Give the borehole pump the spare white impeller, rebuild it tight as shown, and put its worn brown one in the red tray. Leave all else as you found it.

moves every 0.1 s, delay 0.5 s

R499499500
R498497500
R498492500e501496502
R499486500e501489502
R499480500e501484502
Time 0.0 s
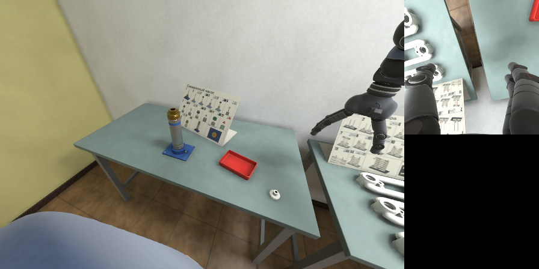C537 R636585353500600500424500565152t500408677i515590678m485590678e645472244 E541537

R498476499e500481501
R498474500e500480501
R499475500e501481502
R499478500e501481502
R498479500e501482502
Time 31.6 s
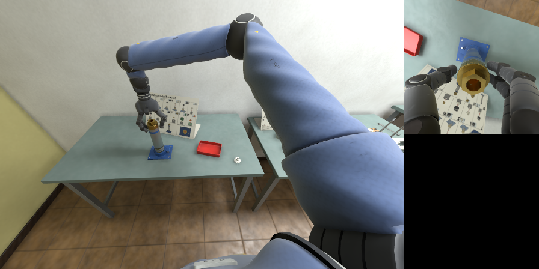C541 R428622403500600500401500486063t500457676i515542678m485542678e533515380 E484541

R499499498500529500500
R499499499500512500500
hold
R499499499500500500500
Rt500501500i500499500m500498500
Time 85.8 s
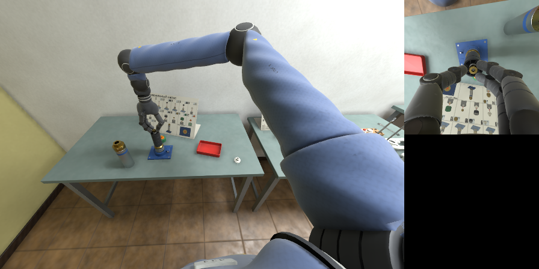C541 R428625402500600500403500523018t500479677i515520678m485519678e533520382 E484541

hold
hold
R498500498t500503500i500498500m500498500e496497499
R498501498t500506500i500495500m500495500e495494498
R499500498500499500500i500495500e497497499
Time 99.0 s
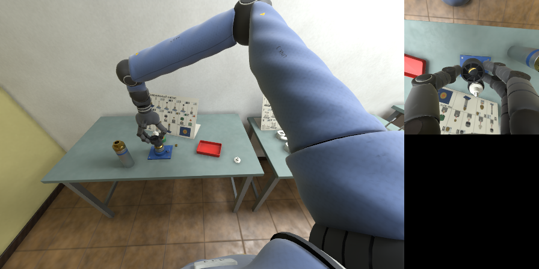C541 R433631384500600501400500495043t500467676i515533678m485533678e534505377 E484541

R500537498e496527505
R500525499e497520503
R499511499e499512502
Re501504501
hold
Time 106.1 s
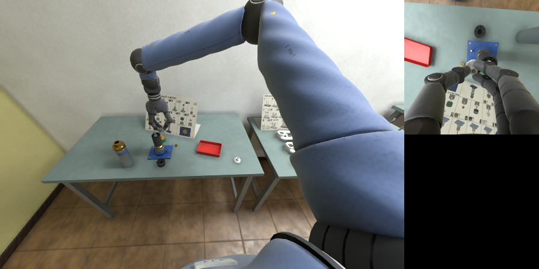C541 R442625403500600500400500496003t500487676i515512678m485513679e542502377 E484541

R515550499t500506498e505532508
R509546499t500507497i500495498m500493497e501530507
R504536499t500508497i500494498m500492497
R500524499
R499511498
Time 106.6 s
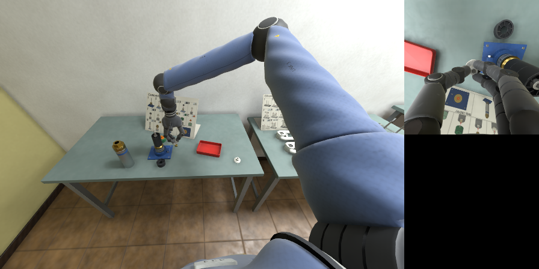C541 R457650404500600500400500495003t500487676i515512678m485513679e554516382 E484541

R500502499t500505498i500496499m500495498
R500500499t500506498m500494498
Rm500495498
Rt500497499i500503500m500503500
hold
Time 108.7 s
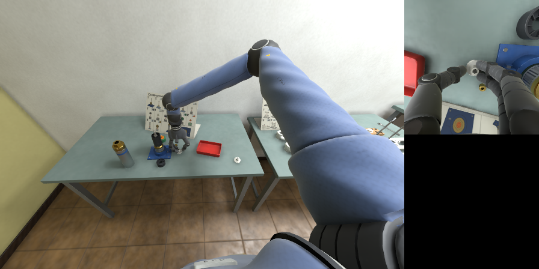C541 R461670404500600500400500496020t500478676i515518679m485523678e554530386 E484541

R496450498t500492500e501470493
R492445498m500503500e500470492
R489446498e496473492
R483448498e489472491
R478450498
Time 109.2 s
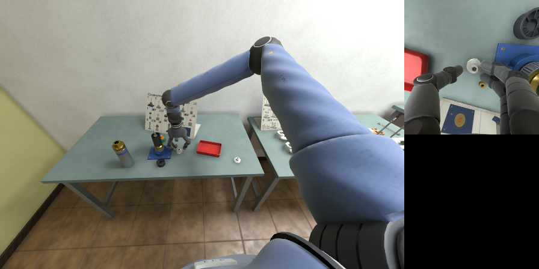C541 R461665404500600500400500496044t500466676i515533678m485533678e556527385 E484541

R470453498
R465459498
R457469497e460487492
R454480497e455493493
R460499497e460504497
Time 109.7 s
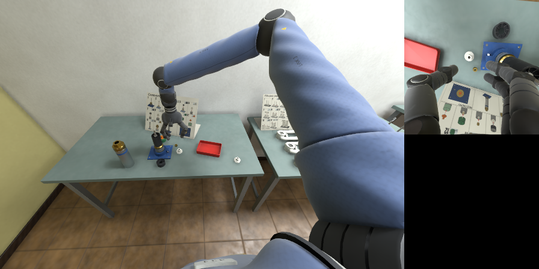C541 R456638404499600500400500496059t500459676i515540678m485540678e555509380 E484541

R470517498e470516502
R485533499e483525507
R496541499e492529510
R501536499e497526509
R500525498e498518506
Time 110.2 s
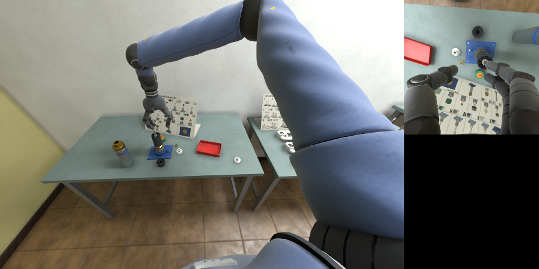C541 R436618403500600500400500495059t500459676i515540678m485540678e538500376 E484541

R499511498
hold
hold
hold
hold
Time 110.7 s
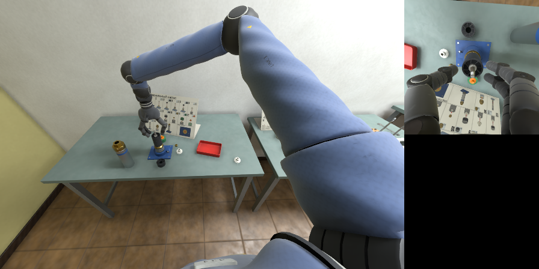C541 R428635403500600500400500496059t500459676i515540678m485540678e528511378 E484541

R500499499t500505500i500496500m500495500
hold
R500500498t500505500i500496500m500495500
Rt500505500i500496500m500495500
Rt500505500i500496500m500495500
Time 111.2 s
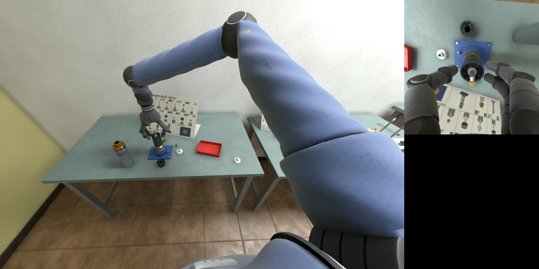C541 R428638403500600500400500495059t500459676i515540678m485540678e528513379 E484541

Rt500505500i500496500m500495500
Rt500499500i500496500m500500499
Rt500501499i500500501m500498499
Rt500506499i500497500m500495499
R499497499t500512497i500494498m500492498
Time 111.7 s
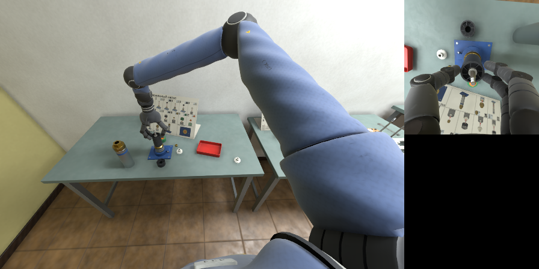C541 R428639402500600500400500495047t500465677i515535678m485534678e529513379 E484541

R499492499t500513497i500491498m500490498
R500485499
R500476499t500512497m500489498
R499468498
R499463498i500492498e500480492
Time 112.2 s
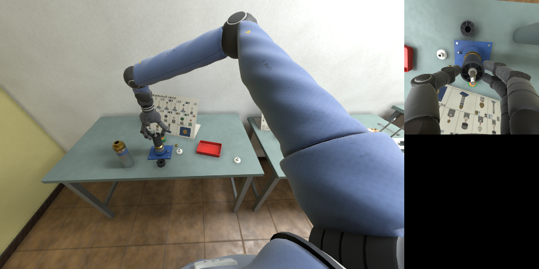C541 R428639402500600500400500495045t500466677i515533678m485533678e529513379 E484541

R500463498
R506466496
R513474494
R524493491
R534514488e530505506
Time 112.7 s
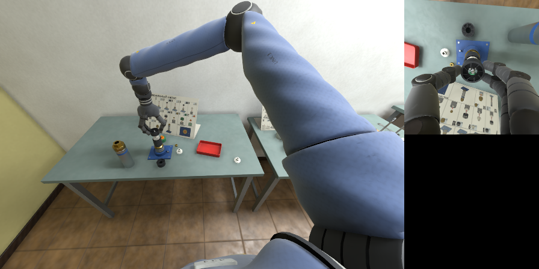C541 R428627402500600500400500496043t500467676i515533678m485533678e530508377 E484541

R536529487
R533534487
R531538487
R529540488e523523509
R527542489e520523508
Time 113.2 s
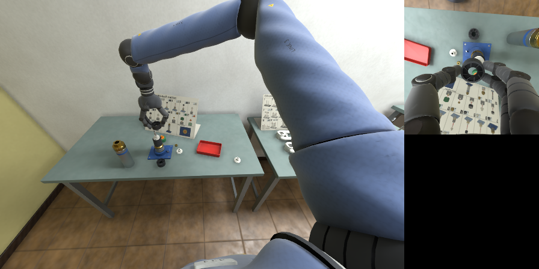C541 R437616400500600500400500495043t500467676i515533678m485533678e538499375 E484541

R526543490e519527509
R524545491e516529509
R520546492e511530508
R514546494e507532508
R510544495500499500500e502531507
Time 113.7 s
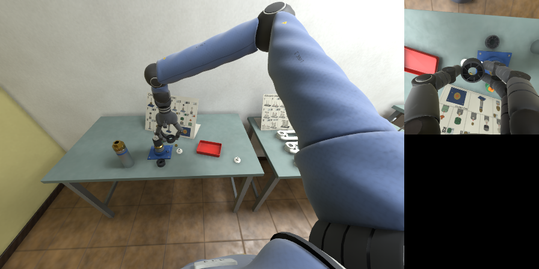C541 R454637394500600500400500496043t500467676i515533678m485533678e553508380 E484541

R505535497e498524505
R501524498
R499511499
hold
R500500499
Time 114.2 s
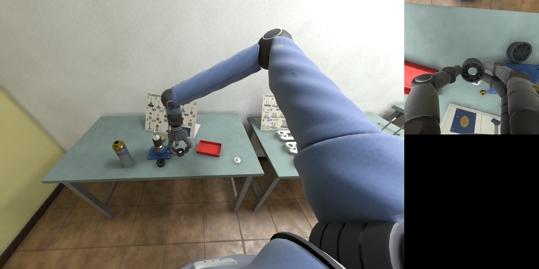C541 R465663390500600500400500496043t500467676i515533678m485533678e560523384 E484541

hold
Rt500509498i500494499m500492499
Rt500503500i500498500m500497500
R499500499500499499500t500499500i500501500m500501500
Rt500498500i500502500m500502500
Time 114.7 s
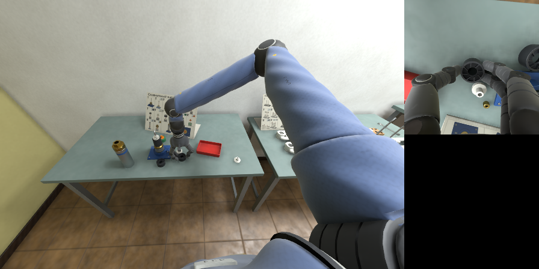C541 R466672390500600500400500495043t500467676i515533678m485533678e560530386 E484541

R500497499t500497500i500503500m500503500
R500484499t500496500i500504500m500504500
R499469499
R496456499e505473494
R493450500e503470493
R488449503500500500500t500499500e498472493
R484451505e494475493
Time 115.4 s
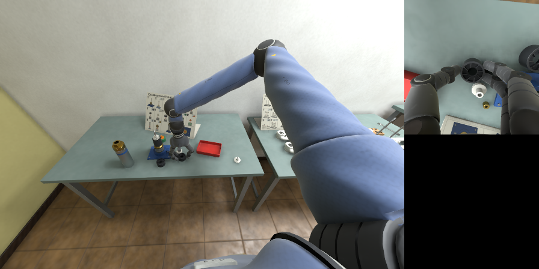C541 R466672390501600500400500494048t500464677i515535678m485535678e559530385 E484541

R479453506e487474492
R475455506500501499500
R472456508
R469459509
R466462511e470484493
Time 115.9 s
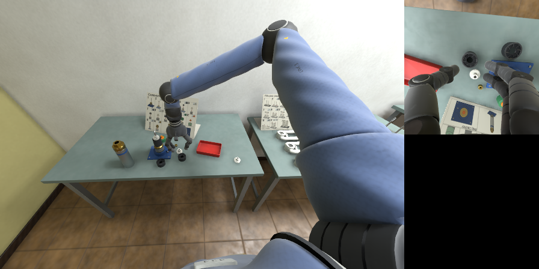C541 R463650391500600500400500494054t500461677i515538678m485538678e561516382 E484541

R463467512e466485492
R461475512e463491493
R461487511500501500500e462501496
R470506509e469510500
R482521506
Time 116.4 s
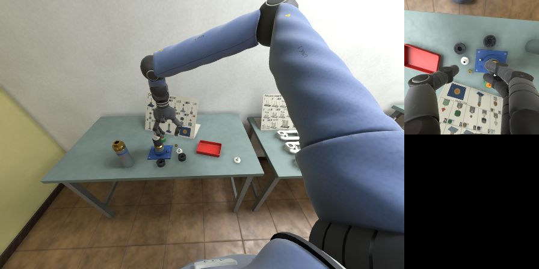C541 R450626395500600500400500495055t500461677i515538678m485538678e551503378 E484541

R492523502
R498516499
R500507498
hold
R499499499
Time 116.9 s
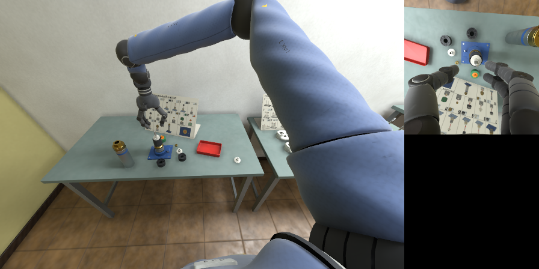C541 R431617402501600499400501496055t500461677i515538678m485538678e533499375 E484541

hold
hold
hold
R500506498t500504500i500496500m500495500
R500513498t500505500i500495500
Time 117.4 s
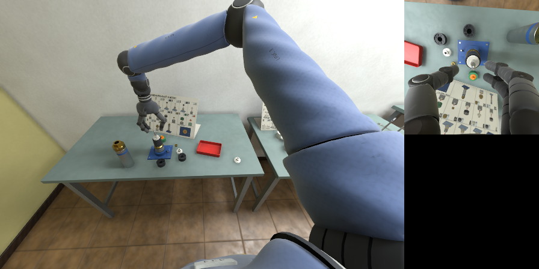C541 R429625403500600500400500496055t500461677i515538678m485538678e530504376 E484541

R500516499t500505500i500495500m500495500
R500515499t500505500i500495500m500495500
R500513499t500505500i500495500m500495500
R499510499t500505500i500495500m500495500
R499509498t500505500i500495500m500495500e499507502
R499509498t500505500i500495500m500495500e498505501
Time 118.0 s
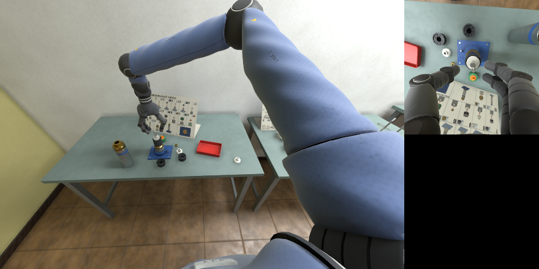C541 R429628403500600500400500496049t500464677i515535678m485535678e530506377 E484541

R499505499t500505500i500495500m500495500
Rt500505500i500495500m500495500
Rt500505500i500495500m500495500
Rt500505500i500495500m500495500
Rt500505500i500495500m500495500
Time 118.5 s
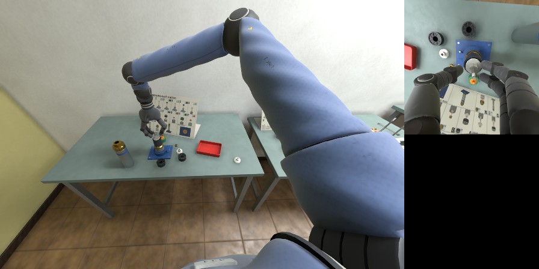C541 R429635403500600500400500496034t500471677i515528678m485528678e529511378 E484541

Rt500505500i500495500m500495500
Rt500505500i500495500m500495500
Rt500505500i500495500m500494500
Rt500505500i500495500m500494500
Rt500501500i500495500m500494500
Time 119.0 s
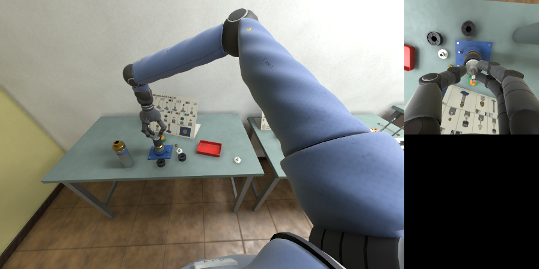C541 R429637403500600500400500496019t500479677i515521678m485520678e529511378 E484541

Ri500494500m500500499
Rt500500499i500493499
Rt500504498i500497498m500496498
Rt500507497i500496497m500492498
Rt500508498
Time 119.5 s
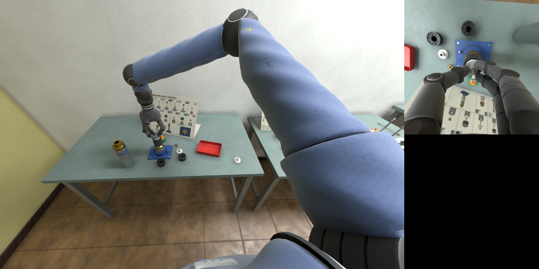C541 R429637403500600500400500496006t500485677i515514678m485513679e529511378 E484541

Rt500507498
Ri500495498m500494498
hold
hold
R500492498
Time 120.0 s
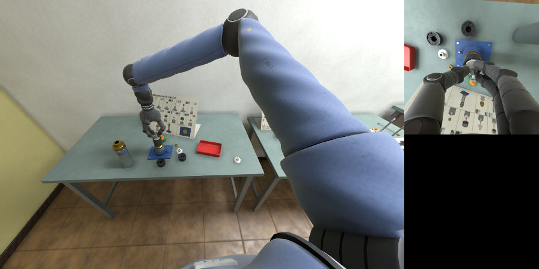C541 R429637403500600500400500496004t500486676i515512678m485512678e529511378 E484541

R500484498
R500475498
R499467498
R499463498
R501464499e502481493
R507471503e507483494
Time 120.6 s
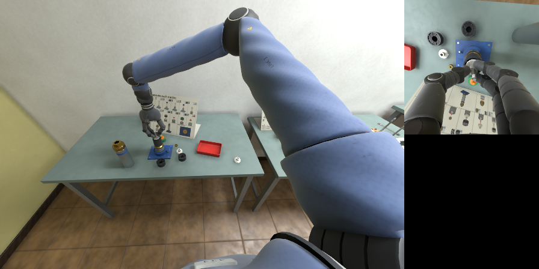C541 R429635403500600500400500496003t500486677i515512678m485512679e529511378 E484541

R516482507e514491498
R528500512e523502504
R536516516500500500500e528510508
R538527517e529515509
R537532516
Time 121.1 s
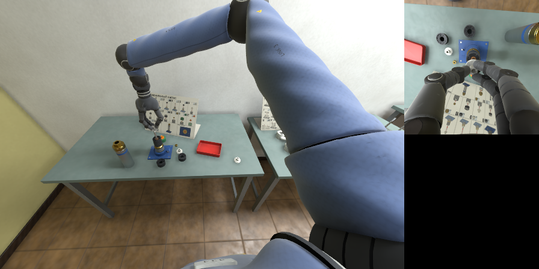C541 R430618403500600500400500496003t500487677i515512678m485512679e531502375 E484541

R534534515
R532536514t500507497i500494498m500493497
R530538512
R528541512e516524508
R525543511t500508497i500494498e513524507
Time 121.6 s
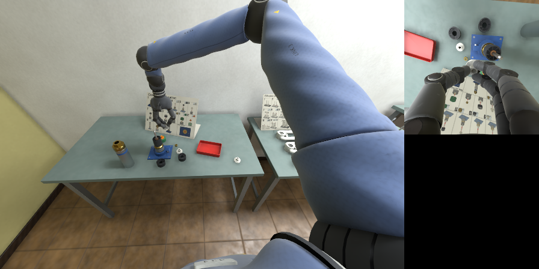C541 R447624411500600500400500496003t500487677i515512678m485512679e544502377 E484541

R521544509m500492498
R516546506
R511545504m500492497
R504536502e498523505
R501523500
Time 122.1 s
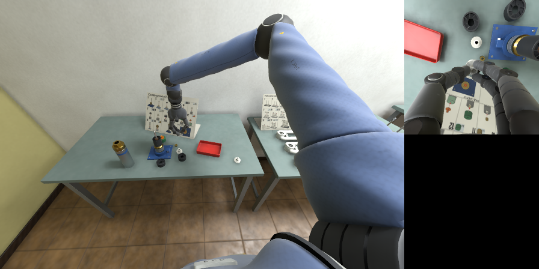C541 R464646419500600500400500495003t500487677i515512678m485511678e556514381 E484541

R499511498
hold
hold
hold
Rt500497499i500503500m500503500
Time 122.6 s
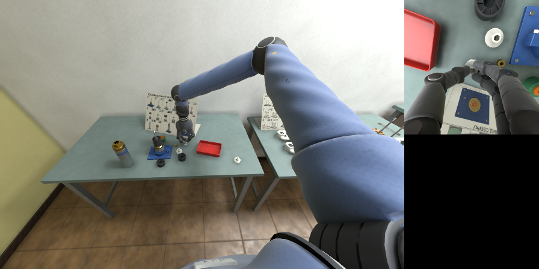C541 R470669422500600500400500496002t500487677i515512678m485511679e559528385 E484541

hold
Rt500497499
R500499499t500497499i500503499m500503499
Rt500495500
Rt500494501i500503500
hold
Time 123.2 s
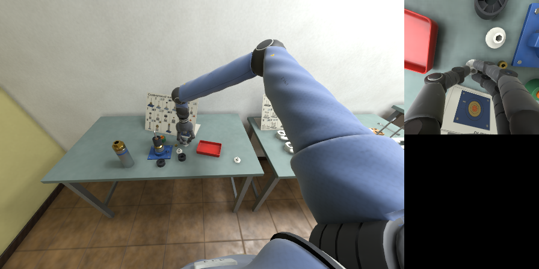C541 R470670422500600500400500496003t500486677i515512678m485511678e559530386 E484541

hold
Ri500502501m500505501
hold
Ri500502501m500505501
Rm500505501
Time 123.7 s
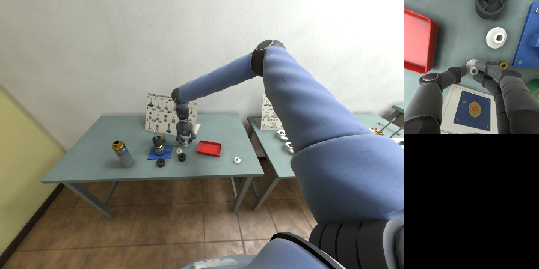C541 R470671422500600500400500496013t500479676i515516677m485514677e559530385 E484541

Ri500501501m500505500
R499496499t500496500i500508500m500505500
R499486499t500488501i500519500m500512500
R499474498500499500500t500482500i500523499m500517500
R495460497i500515500
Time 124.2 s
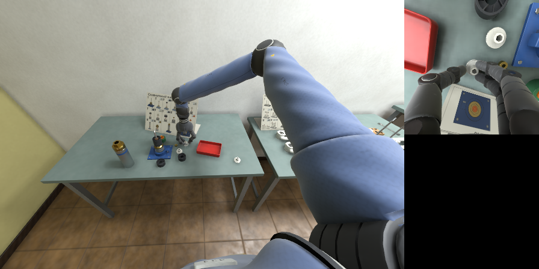C541 R470671422500600500400500496019t500477676i515518678m485519678e559530385 E484541

R490451494e496473494
R483449491e490471493
R478452489e486474493
R474454487
R471455486
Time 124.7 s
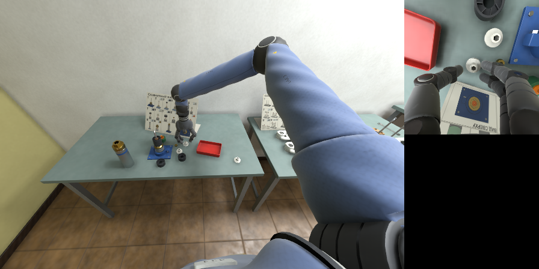C541 R470665422500600500400500495044t500466677i515534678m485532678e560527385 E484541

R469458485
R466460483e473481492
R463463482e469483492
R460467481e467486492
R460477481e466491493
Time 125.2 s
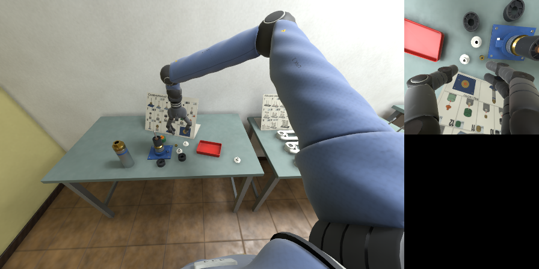C541 R460639418499600500400499495059t500458676i515540678m485540678e556511381 E484541

R461489481e466498495
R470509485
R482528491
R491539496
R497541499
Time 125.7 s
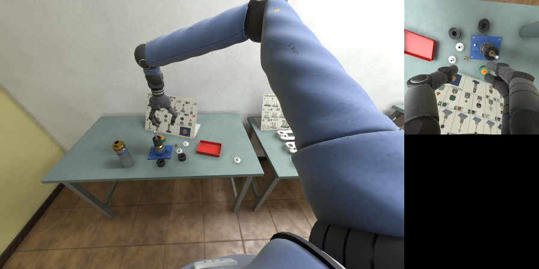C541 R442618409500600500400500495059t500458676i515540678m485540678e542500376 E484541

R500540499e494525508
R500536498
R499526497
R500516499
R500507499
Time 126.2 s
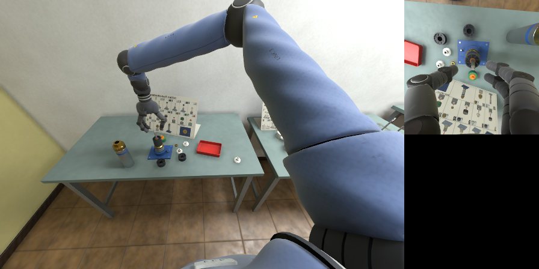C541 R428626403500600500400500495059t500458676i515540678m485540678e530506377 E484541

hold
hold
hold
hold
Rt500505500i500495500m500495500
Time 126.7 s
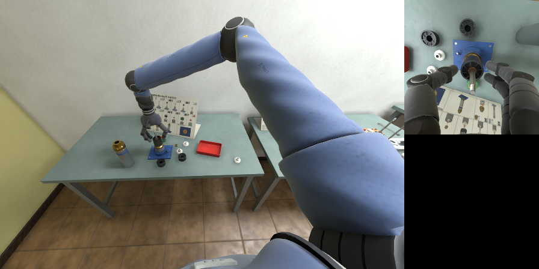C541 R428644403500600500400500495059t500458676i515540678m485540678e528516380 E484541

R500500499500501500500
Rt500505500i500495500m500495500
Rt500505500i500494500m500495500
Rt500505500i500494500m500495500
Rt500505500i500494500m500495500
Rt500502499i500498499m500498499
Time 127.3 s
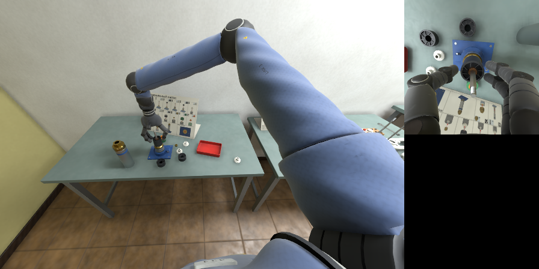C541 R428645402500600500400500495055t500461677i515538678m485538678e528517380 E484541

Rt500507498i500495498m500495498
Rt500511497i500491498m500492498
R499497499t500512497i500491498m500491498
R499489499t500512497i500490498m500491498
R500479499m500491498
R500466498e501481494
R499456498e500474491
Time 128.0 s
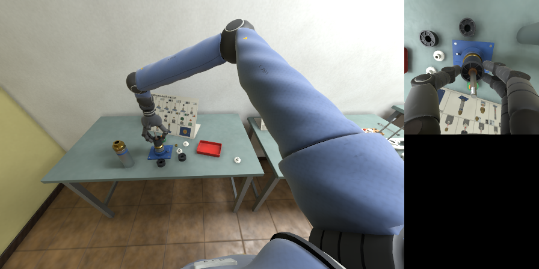C541 R428645402500600500400500495044t500466676i515533678m485533678e528517380 E484541

R498451498
R500453497
R508464495
R517476491
R529492486e527493501
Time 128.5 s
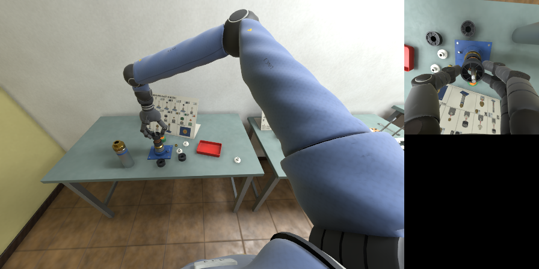C541 R429634402500600500400500496043t500467676i515532678m485533678e529511378 E484541

R538504482500500499500e535498503
R542513481e539505505
R540517481e538509506
R539521481e536511505
R537523482e534513505
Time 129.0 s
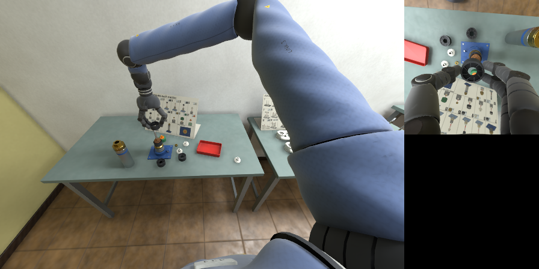C541 R434615400499600500400499495043t500467676i515532678m485533678e536499375 E484541

R536525482e532516505
R536527482e532517504
R535529483e530519504
R534530484e528518503
R531532485
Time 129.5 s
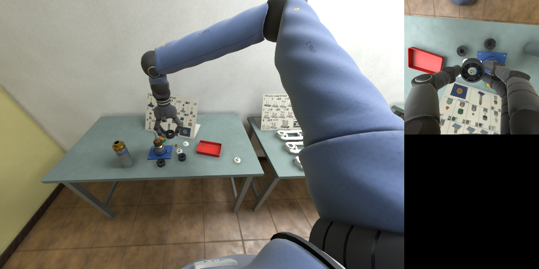C541 R456625390500600501400500496043t500467676i515532678m485533678e556500377 E484541

R530536485
R526537487
R524539488e516525504
R518540491
R511540494
